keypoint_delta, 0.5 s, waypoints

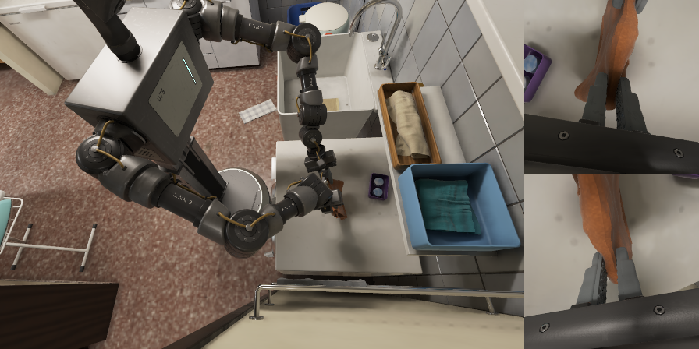R 159 925 257, 38 92 2, 92 -38 5, 12. L 153 922 359, 34 76 -55, -92 38 -5, 12. Base. Camera 1042, -11 91 40, 99 12 0

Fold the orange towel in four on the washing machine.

R455504500507498500499501500 L455504500508498502499500501 B500500500
